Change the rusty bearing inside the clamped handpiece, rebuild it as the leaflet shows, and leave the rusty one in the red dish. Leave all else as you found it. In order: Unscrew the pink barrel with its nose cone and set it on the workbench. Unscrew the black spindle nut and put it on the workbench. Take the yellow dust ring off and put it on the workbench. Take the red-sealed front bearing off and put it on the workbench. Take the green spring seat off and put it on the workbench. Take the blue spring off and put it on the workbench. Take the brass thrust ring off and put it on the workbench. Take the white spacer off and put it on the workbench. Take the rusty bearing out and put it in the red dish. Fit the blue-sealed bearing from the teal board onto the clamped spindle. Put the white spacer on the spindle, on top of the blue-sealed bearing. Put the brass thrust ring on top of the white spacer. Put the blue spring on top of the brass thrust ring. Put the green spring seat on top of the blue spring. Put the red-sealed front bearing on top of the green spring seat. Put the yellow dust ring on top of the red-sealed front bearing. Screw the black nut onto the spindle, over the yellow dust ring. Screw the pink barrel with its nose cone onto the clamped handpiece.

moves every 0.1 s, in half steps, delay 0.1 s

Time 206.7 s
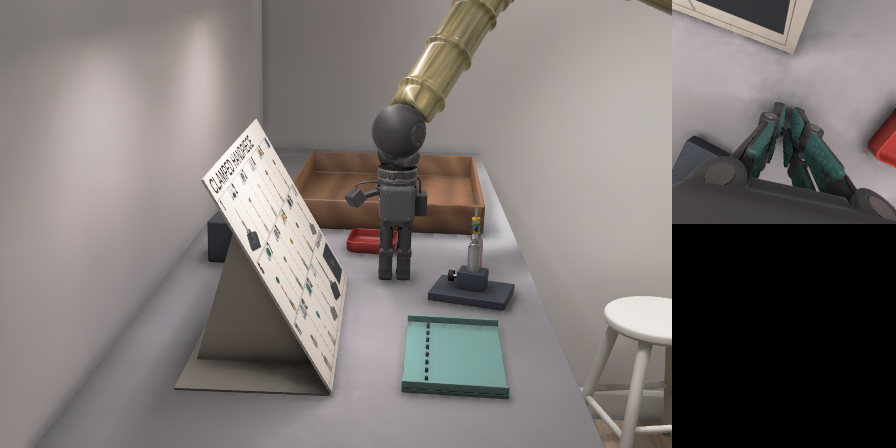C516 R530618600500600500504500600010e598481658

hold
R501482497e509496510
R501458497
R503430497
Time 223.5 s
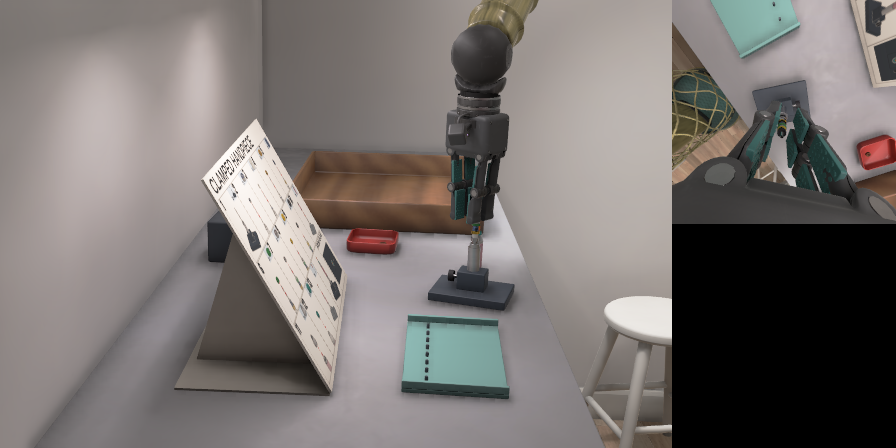C516 R557585575500600500428500569019e611471666

R511500496499394498500e500522515
R512500498500396500500e503522516
R513500500500396500500e505520515
R511500503499398498500e505522517
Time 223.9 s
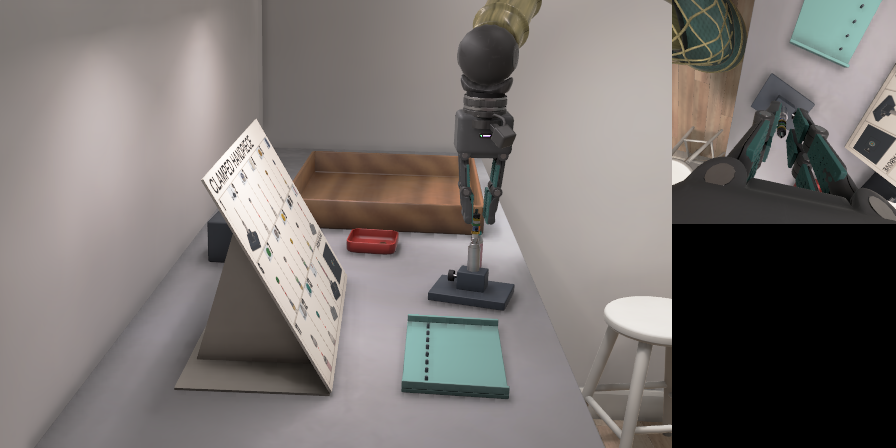C516 R559585574500600500400500495019e611476669

R509500503499398498500e505524517
R508500506500398500500e507522517
R507500508500398500500e507522515
R507498508500400500500e510520518
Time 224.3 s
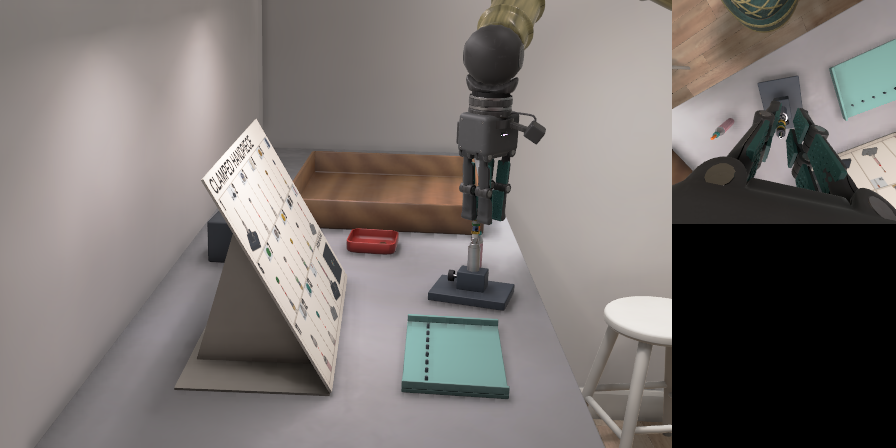C516 R561586575500600500432500426019e613481673

R505498509500402500500e509518514
R503500510501414497487e506516513
R499500504502452499500
R500500500500486500500
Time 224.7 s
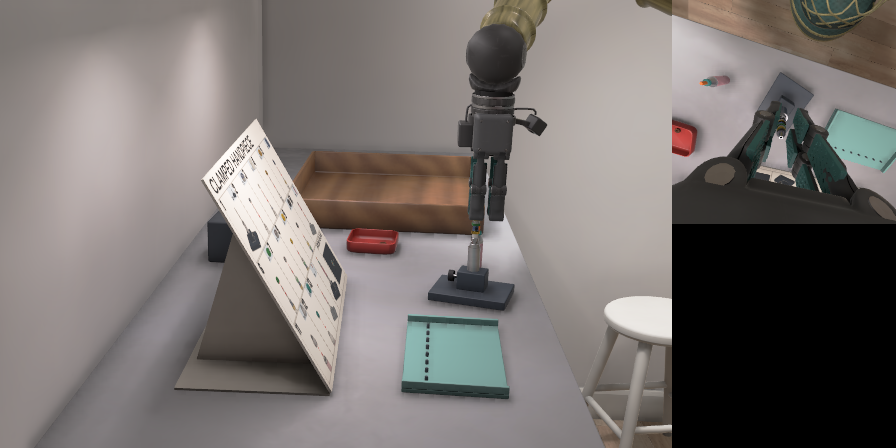C516 R562585577500600500498500400015e615485677

hold
R499500498500514500500
R498500494500550500500
R497500490501584502500e491486486
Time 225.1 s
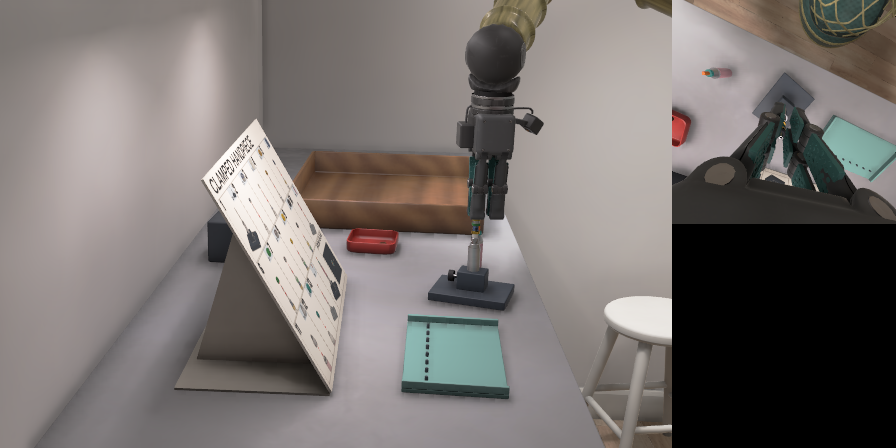C516 R562585577500600500501500400010e615485677

R496500489501598502500e491484484
R494500489501602502500e491480484
R493500492501602502500e493480483
R491500492501602502500e493480483
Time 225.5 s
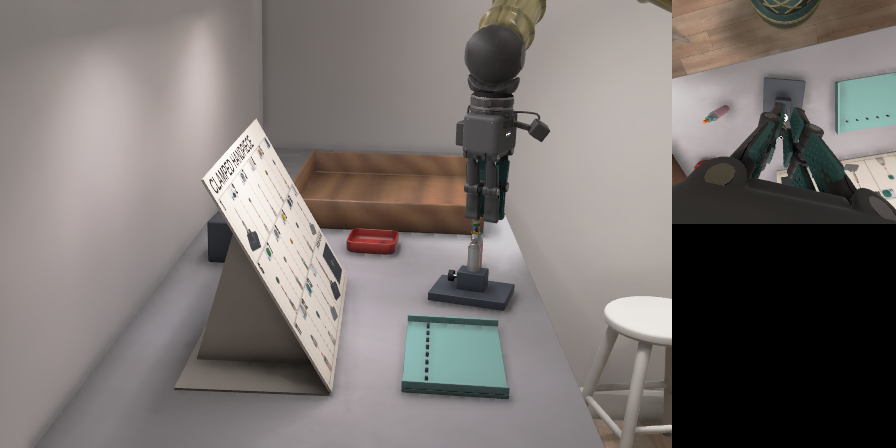C516 R561586575500600500437500422010e613482673

R490500495501604502500e492480482
R491500497501602502500e495478485
R489498499501602502500e497478484
R490498501501604502500e498480486
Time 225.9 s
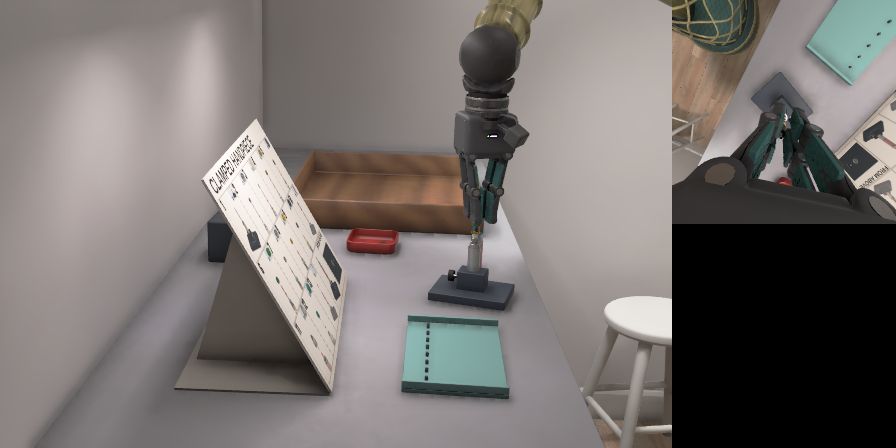C516 R559586574500600500401500489010e611477670

R490498503501606502500
R494498506501608502500
R494498508501608502500e504474486
R496498508500606500500e503480489
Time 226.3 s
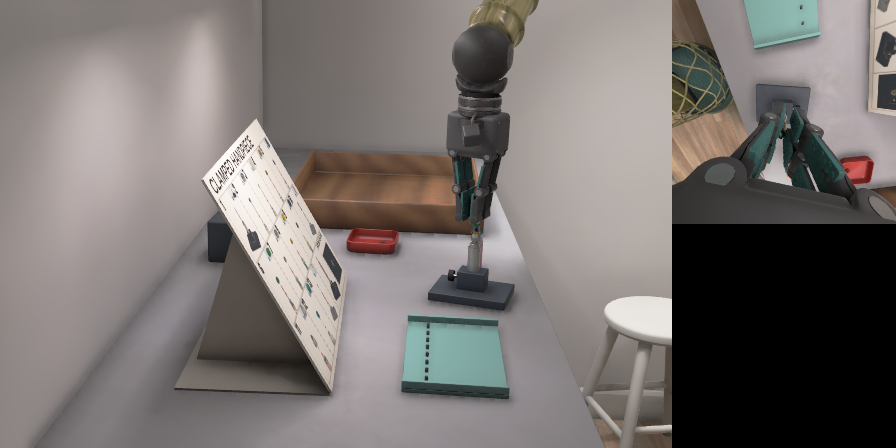C516 R557586575500600500424500565010e611472666

R499498509500606500500e504476486
R501498510502606499500e505472484
R503498510503606501500e507470483
R505498509501608502500e509466481
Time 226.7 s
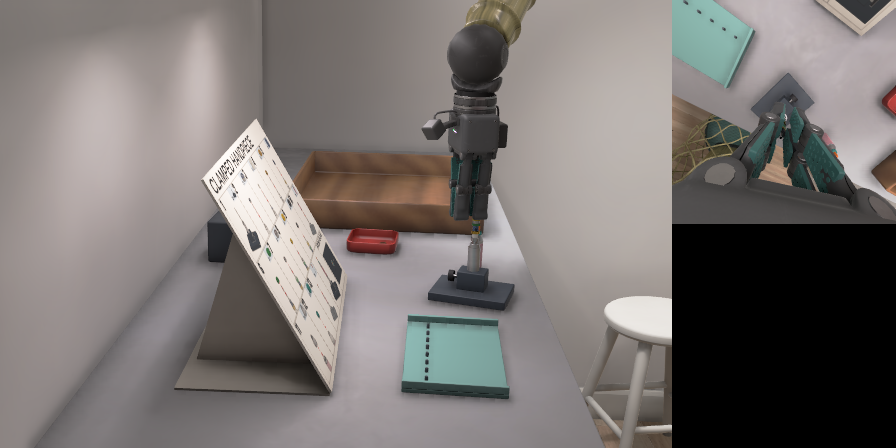C516 R555586577500600500484500599010e612467664

R507498508500608500500e508464479
R508498506500606500500e507462475
R510498505500606500500e508460472
R511498503500606500500e508456466
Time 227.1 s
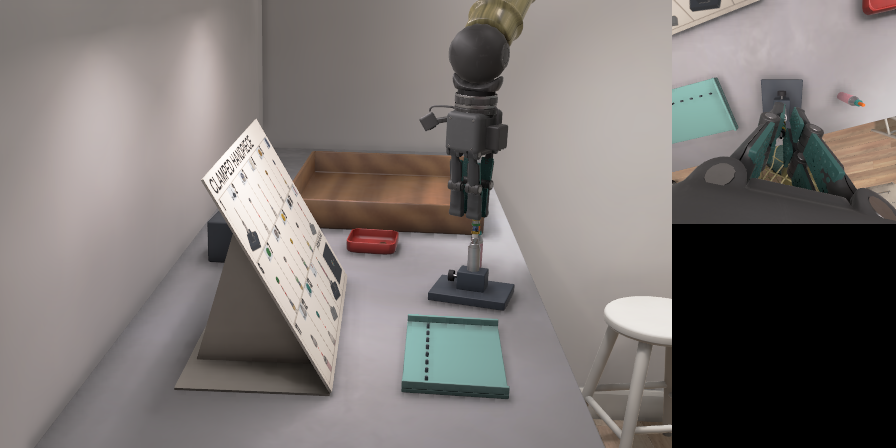C516 R556586580499600500569500572010e614459660

R513498500500606500500e506454460
R510498497500578500500e505466469
R503498497500534500500
hold
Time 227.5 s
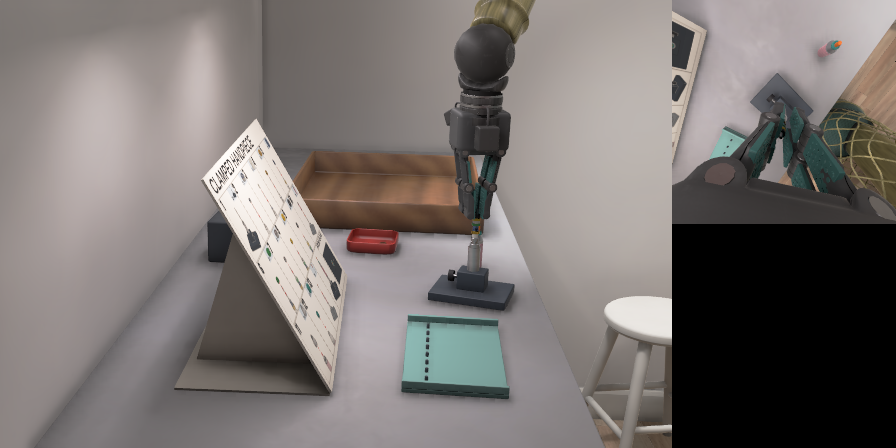C516 R559586581500600501600500508010e616450652

hold
hold
R501498496500500500510
R501498496500500500509
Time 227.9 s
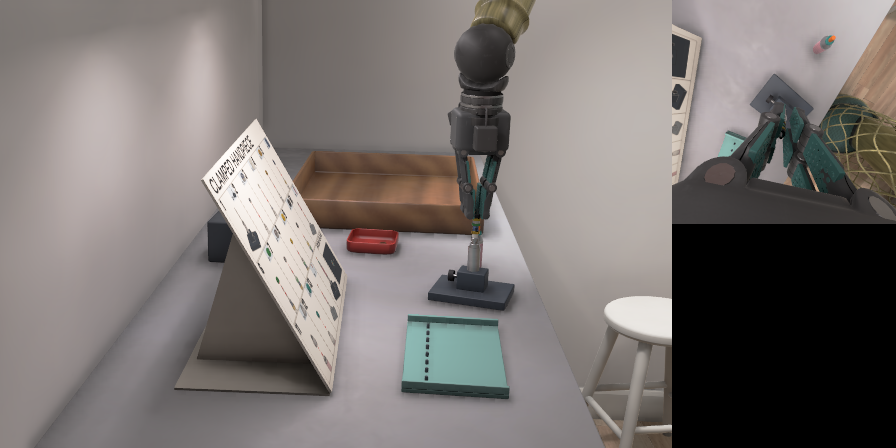C516 R559586581500600501600500504010e616450652

hold
hold
R500500500
R497500499500470500500
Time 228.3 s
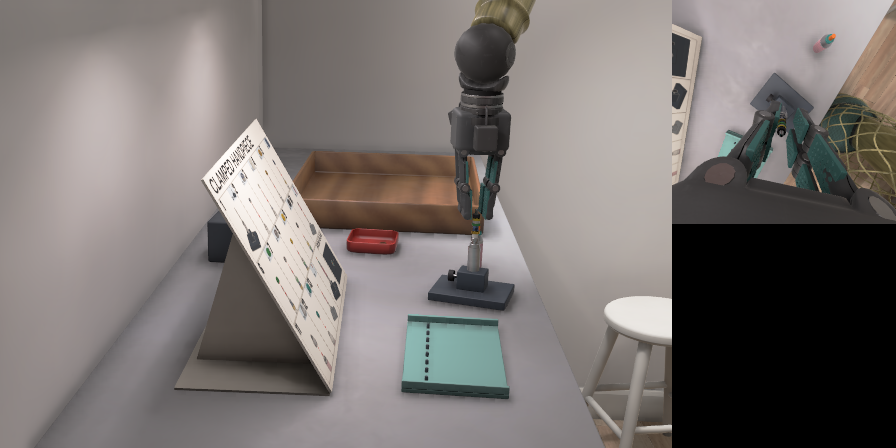C516 R559586580500600501600500504019e616450651

R492500496500428500500e496534533
R490500495500402500500
R491502497499394498500e493546536
R493500492499392498500e492546534
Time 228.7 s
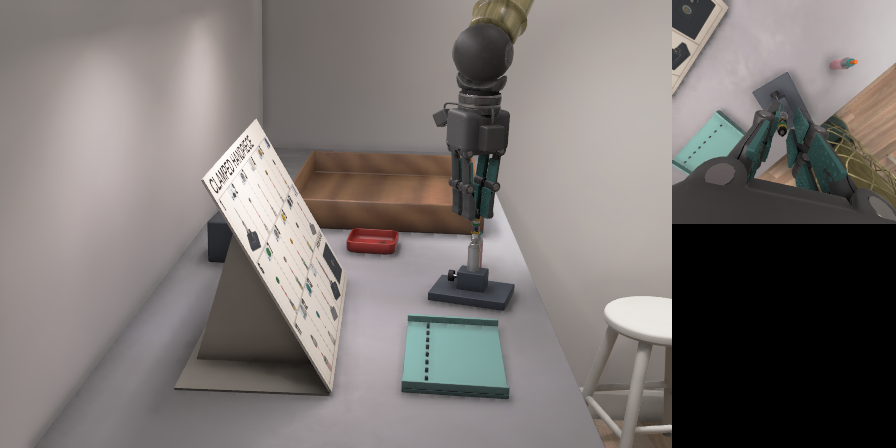C516 R558585580500600501592500539019e615455656

R494500489500392500500e491542526
R496498489500394500500e491534519
R498500488499394498500e491532518
R500500487499394498500e490530516
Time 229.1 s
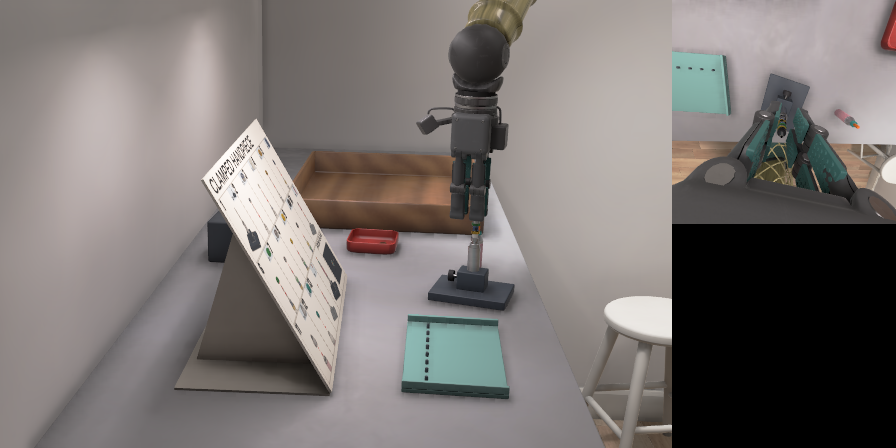C516 R556586578500600500525500597019e613464663

R503502489500394500500e493526513
R505500488500394500500e495526512
R509498489500394500500e496528514
R510498491500394500500e498524513
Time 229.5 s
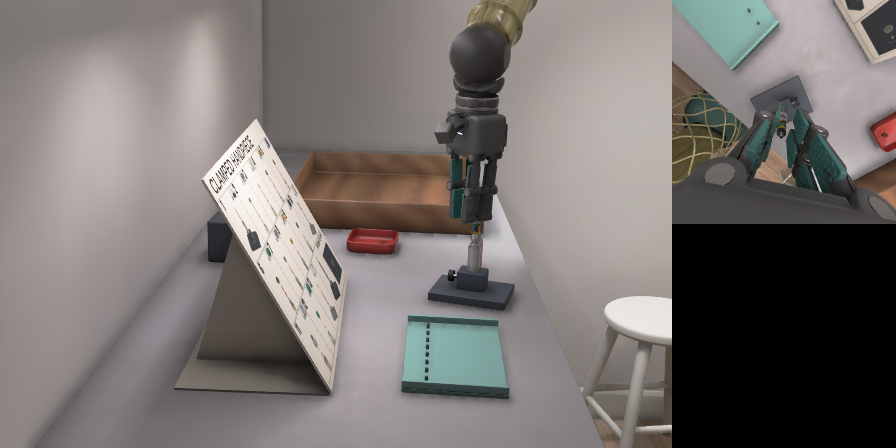C516 R556586576500600500447500585019e611470665

R510500493500392500500e498522513
R511502496501392497500e499526515
R510500499501396497500e501524516
R513500500499398498500e505520515
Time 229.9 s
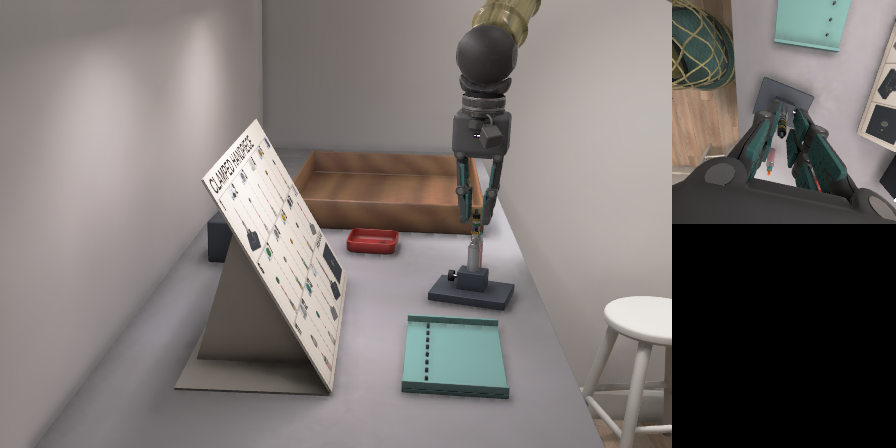C516 R558586574500600500402500519019e611476669

R511500503500398500500e507518517
R509498503500398500500e507520517
R509498503499398498500e507520517
R508500506499398498500e508520518
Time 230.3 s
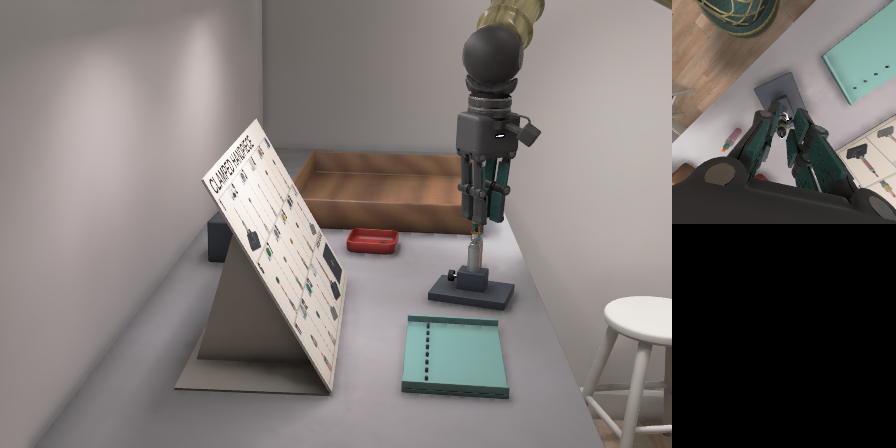C516 R561585575499600500417500444019e612480672

R507500508500400500500e507522515
R505500509500402500500e509518516
R503500510499408498487e509516514
R500500506500444500500e504510507
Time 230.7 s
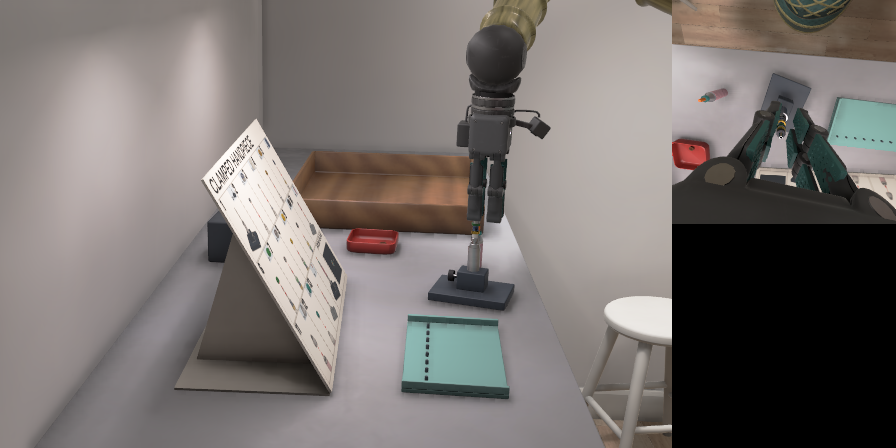C516 R562586577500600500479500402019e614485676

R500500500500482500500
hold
hold
hold
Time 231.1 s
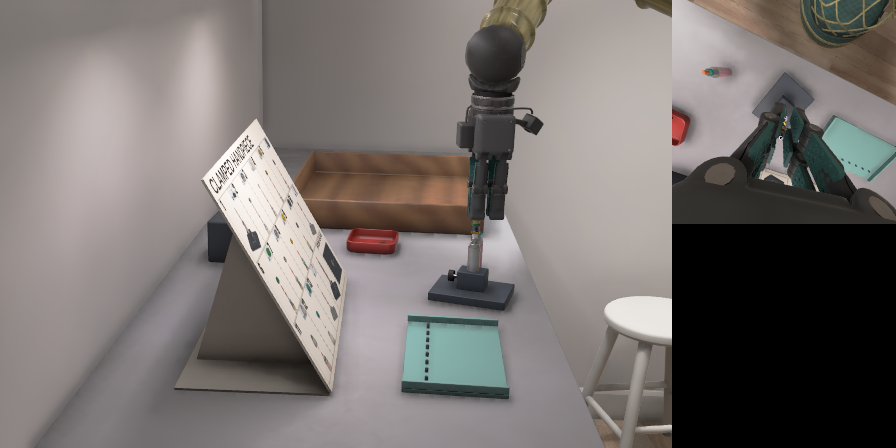C516 R562586578500600500504500400010e615486677

R498500494500540500500
R499500490501582502500e491488486
R496500489501598502500e491484486
R494500489500602500500e491482484
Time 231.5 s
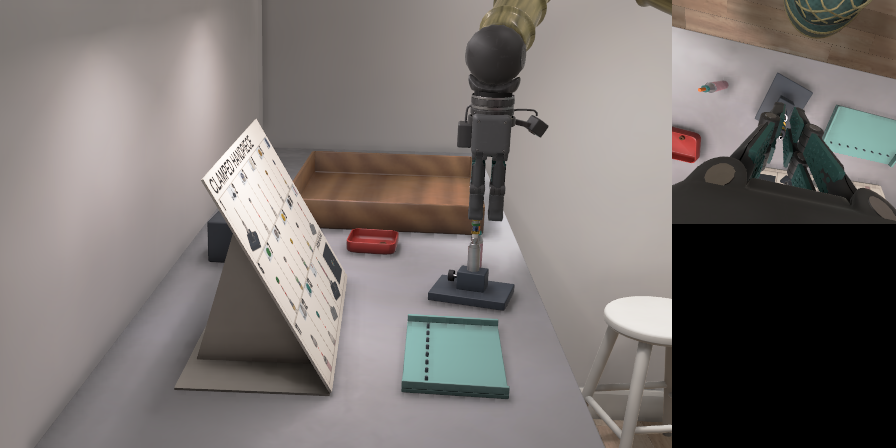C516 R562586576500600500474500403010e614484675

R493500492500602500500e493480483
R491500492501602502500e493480485
R490500495501602502500e493480485
R491500497501602502500e495480485
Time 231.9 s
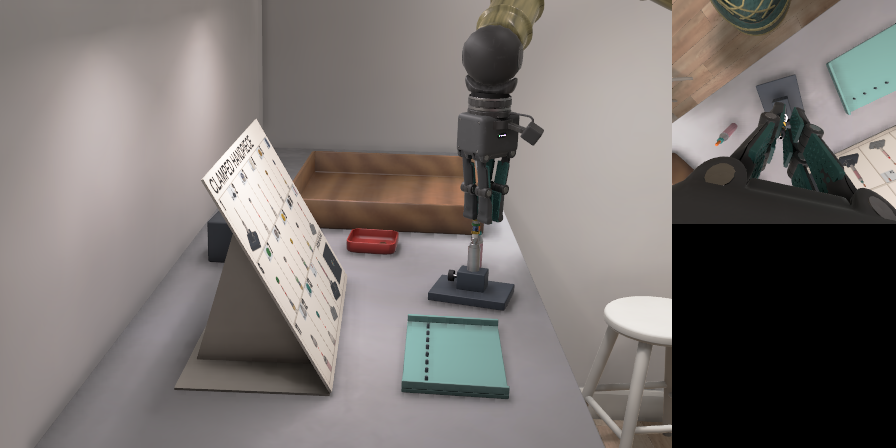C516 R560586574500600500414500449010e612480672

R491500499501602502500e497478484
R490498501501604502500e500476485
R490498503501606502500e500478485
R491500505501606502500e500478485
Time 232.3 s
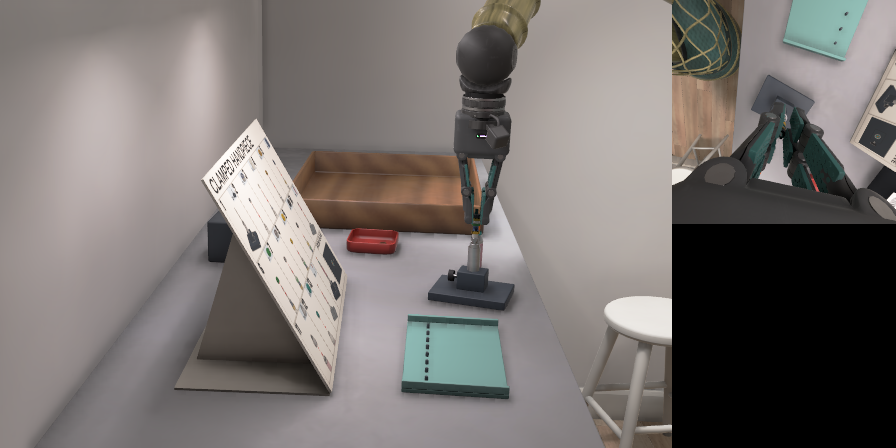C516 R558586574500600500401500515010e611475668

R494498506501606502500e502476487
R496498508503608501500e501476485
R497498509502608499500
R501498510500606500500e506472486
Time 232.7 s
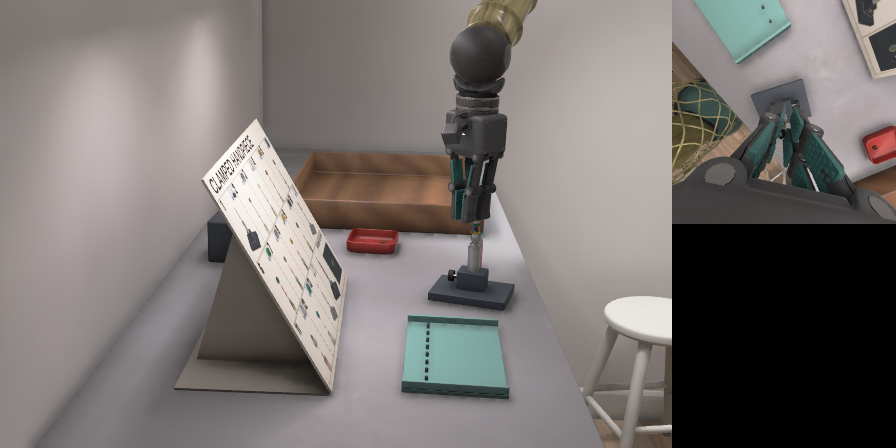C516 R556586576500600500443500582010e611471666

R503498510501606502500e508472487
R505498509501606502500e507470483
R507498508500606500500e509466481
R508498506500596500500e506468479
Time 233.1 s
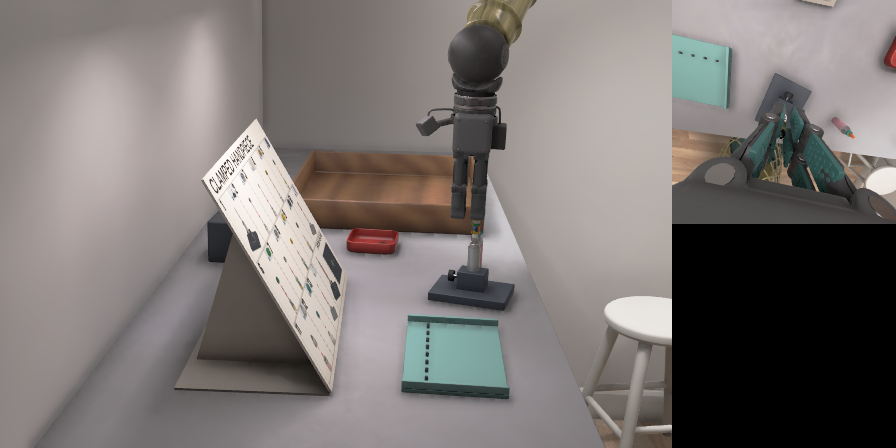C516 R556586578499600500531500595010e613464663

R508498504500576500500e505474482
R507498502500564500500
R506498500500562500500e505478482
R506498500500560500500
